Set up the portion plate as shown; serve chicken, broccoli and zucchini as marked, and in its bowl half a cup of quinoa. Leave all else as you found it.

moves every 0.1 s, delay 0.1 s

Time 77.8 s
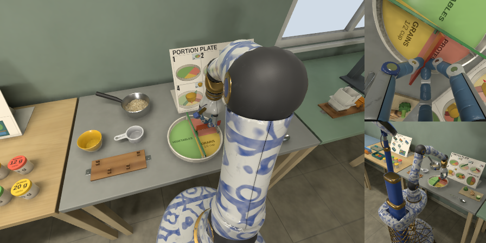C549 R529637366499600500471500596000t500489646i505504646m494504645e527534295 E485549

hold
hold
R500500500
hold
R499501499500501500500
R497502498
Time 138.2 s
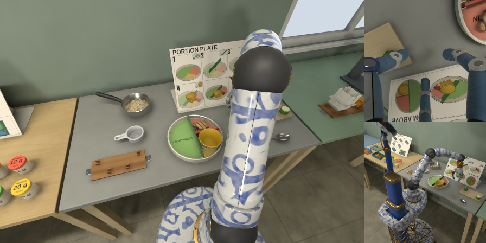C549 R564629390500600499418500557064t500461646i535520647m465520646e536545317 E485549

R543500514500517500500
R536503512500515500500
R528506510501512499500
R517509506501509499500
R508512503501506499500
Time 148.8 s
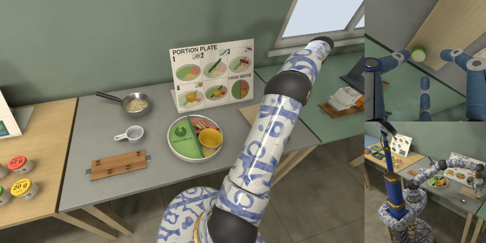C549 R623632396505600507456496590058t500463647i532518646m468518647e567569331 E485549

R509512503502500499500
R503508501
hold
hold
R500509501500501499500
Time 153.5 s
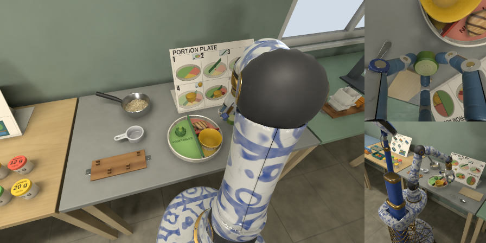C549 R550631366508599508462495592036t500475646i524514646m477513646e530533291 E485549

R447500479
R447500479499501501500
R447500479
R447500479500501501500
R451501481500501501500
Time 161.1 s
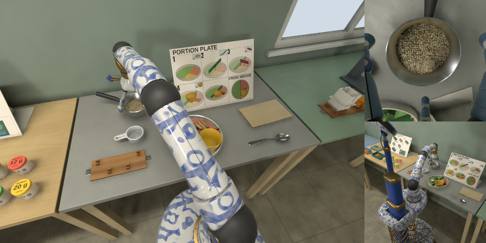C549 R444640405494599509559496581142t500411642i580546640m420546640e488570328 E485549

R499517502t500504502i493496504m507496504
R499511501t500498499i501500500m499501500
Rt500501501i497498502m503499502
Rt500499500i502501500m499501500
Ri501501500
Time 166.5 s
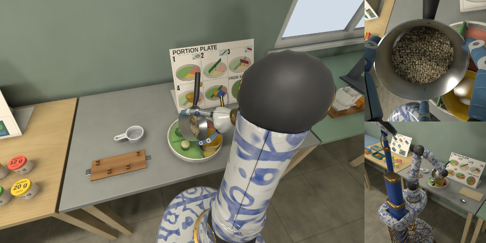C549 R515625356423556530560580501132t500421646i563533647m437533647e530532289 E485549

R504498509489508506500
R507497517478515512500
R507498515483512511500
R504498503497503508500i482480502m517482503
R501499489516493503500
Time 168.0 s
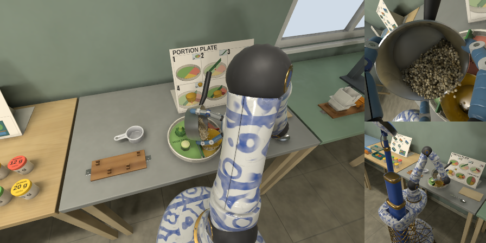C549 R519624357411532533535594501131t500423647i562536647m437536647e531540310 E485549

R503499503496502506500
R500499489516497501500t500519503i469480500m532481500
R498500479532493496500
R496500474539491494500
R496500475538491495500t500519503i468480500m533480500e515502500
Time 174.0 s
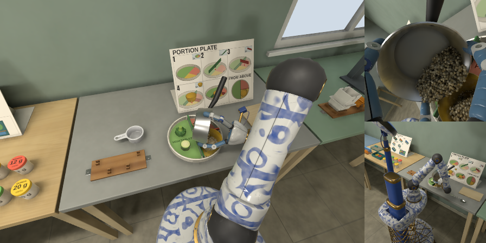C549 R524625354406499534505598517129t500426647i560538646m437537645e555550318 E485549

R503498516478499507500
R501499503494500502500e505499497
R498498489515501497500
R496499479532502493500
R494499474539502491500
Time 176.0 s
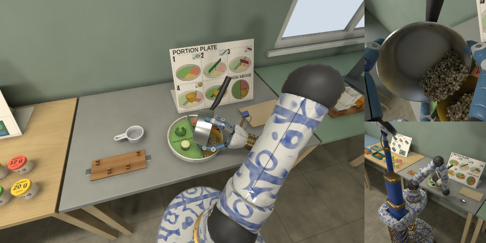C549 R524624350407490535505592539129t500426647i561538646m437537645e564552316 E485549

R503499510486497505500
R505499519472496509500
R504500515478498506500
hold
R501499500499500501500
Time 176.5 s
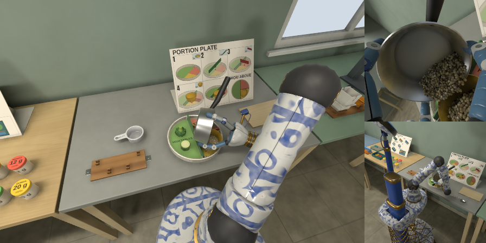C549 R525624354406491534497598520129t500426647i561538646m437537645e563552317 E485549

R500499500
hold
hold
hold
hold
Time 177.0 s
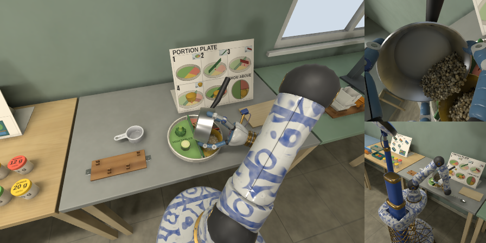C549 R525624354407490534497598519129t500426647i561538646m437537645e563553317 E485549

R503499511484499504500
R506499520471498507500
R504499516478498506500
R501499504495500502500
R498499489515502497500e512499492
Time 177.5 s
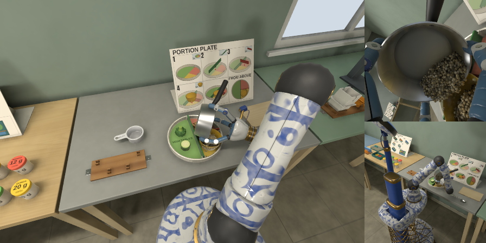C549 R526624359406493534490599491129t500426647i561538646m437537645e561553319 E485549

R495499479531504493500e517499488
R494498473539504491500
R493499475538504491500
R496499484524502494500
R500499496507500499500
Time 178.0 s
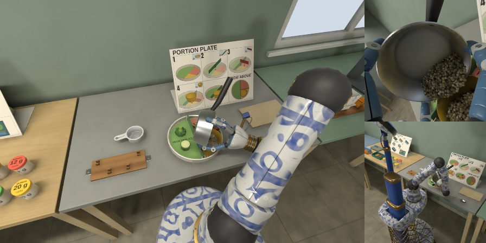C549 R524624350407487536502592540129t500426647i561538646m437537645e567553315 E485549

R503499510486497505500
R505500519472496508500
R504499515478497506500
hold
hold
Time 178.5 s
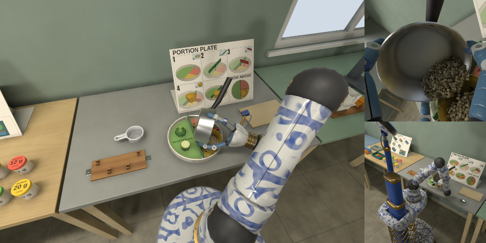C549 R525624354407488534495598521129t500426647i561538646m437537645e566554316 E485549

hold
hold
hold
hold
hold
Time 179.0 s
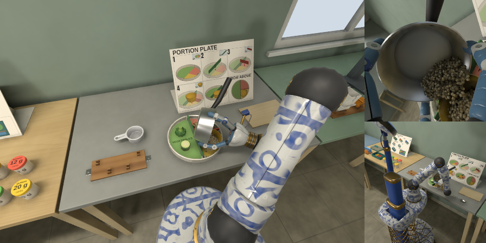C549 R526624354407488535495598520129t500426647i561538646m437537645e566554316 E485549

hold
hold
hold
hold
hold
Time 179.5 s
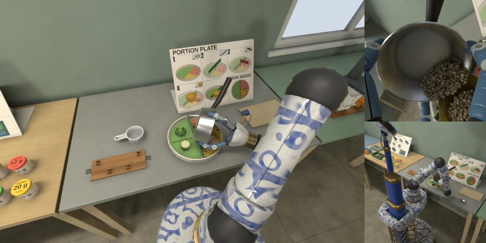C549 R526624354407488535495598520129t500426647i561538646m437537645e566554316 E485549

hold
R497499501499500495500
R494498502497500489500
R490497502496500484500
R488496503495500481500
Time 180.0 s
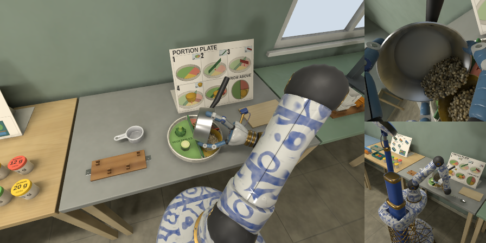C549 R524624354406496535502598517129t500426647i561538646m437537645e563550314 E485549

R487496503495500478500
R486496503495500476500
R486497503494500475500
R487497503494501475500
R488496504495501476500
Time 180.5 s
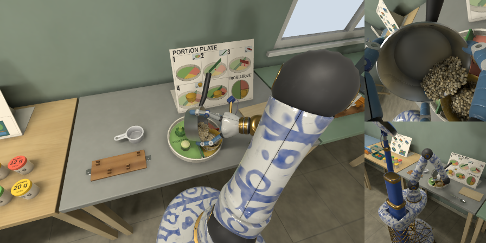C549 R517625356413537532541591507129t500426647i561538646m437537645e544535296 E485549

R488495504495500476500
R487494504494500476500
R485492503494501476500
R484493504495501476500
R482495505495500476500
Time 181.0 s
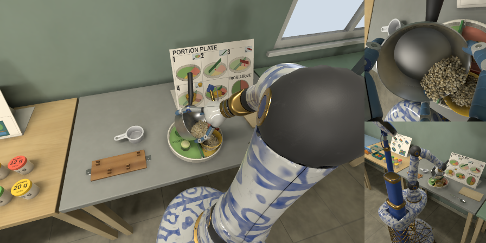C549 R510624358438574525576564497129t500426647i561537646m437537645e532530277 E485549

R480497506495500476500
R477499508495499476500
R470500514497495478500
R463502522498490481500
R459504528500484486500
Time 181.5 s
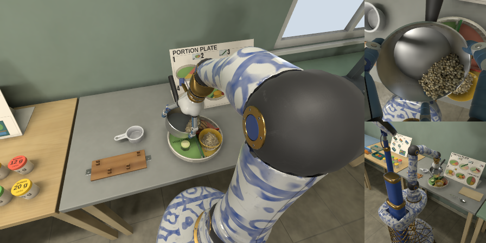C549 R499624362476596516597525496129t500426647i561537646m437536645e528530279 E485549

R457504532501480492500
R457504533502478495500
R457504534502477496500
R457504534502477496500
R457504534502478496500
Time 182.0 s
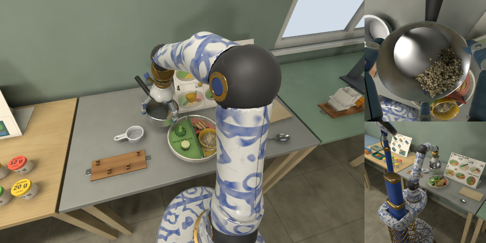C549 R477627378489599510595508531129t500426647i561537646m437536645e522538304 E485549

R457504534502478496500
R457505534502478496500
R458507533503478496500
R460510531503479496500
R468519525502483498500
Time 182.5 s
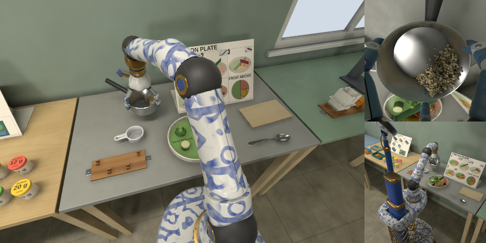C549 R455630396493599509575499566129t500426647i561537646m437536645e508555326 E485549

R478527520501487499500
R488529513501491500500
R494526508502494501500
R498521503
R500515501
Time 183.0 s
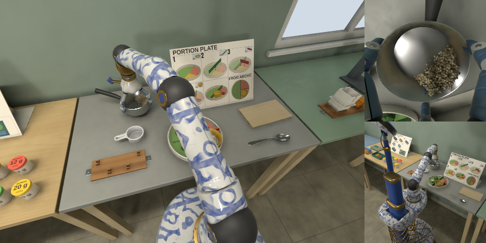C549 R444643405494599509559496581129t500426647i561537646m437536645e497573335 E485549

R500507501
R501501500500500500500
hold
hold
hold
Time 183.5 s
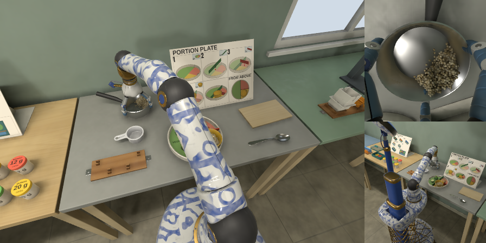C549 R444647406494599509559496581129t500425647i561536646m437536645e497574336 E485549

hold
R500502500i469481500
Rt500509503i482488503m520488503
R500501500t500493499i504501501m497501501
Rt500487496i517509496m484509496
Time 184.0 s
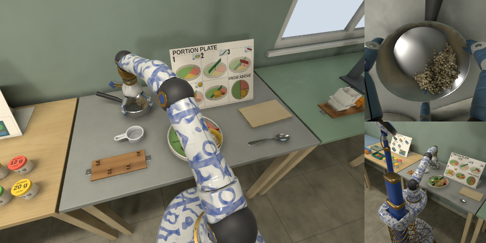C549 R443647406494599509559497581130t500425647i561536646m437536645e497574337 E485549

R500500499t500485494i519510494m482510494
R500497499t500488494m485509494
R501489499500500500500t500495497i505503497m495503497
R501480499
R502472497
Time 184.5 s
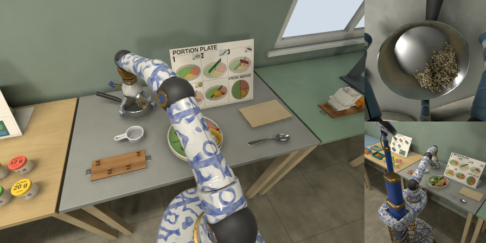C549 R444646405494599509559496581142t500407640i580546641m419547640e497573336 E485549

R502466496
R504462492e506486493
R505462487e509481490
R508468479e513473485
R509478474
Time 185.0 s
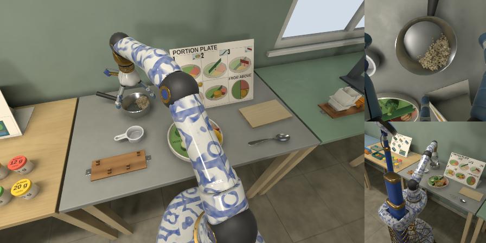C549 R446626401494599510558496581142t500408640i580546640m420546640e501563330 E485549

R508486475
R506491481
R504496489
hold
hold
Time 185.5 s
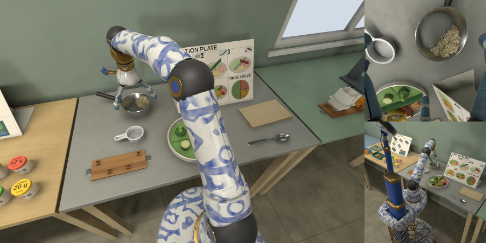C549 R449621391494599510559496581142t500408640i580546640m420546640e506554324 E485549

hold
hold
hold
hold
hold
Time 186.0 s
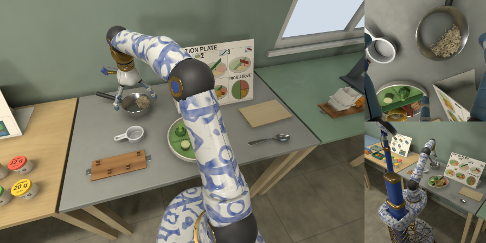C549 R449621391494599509558496581142t500408640i580546640m420546640e506554324 E485549

hold
hold
hold
hold
hold
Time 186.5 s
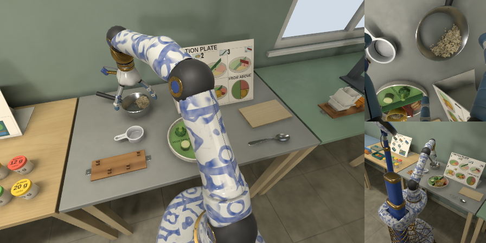C549 R449621391494599509558496581142t500408640i580546640m420546640e506554324 E485549

done
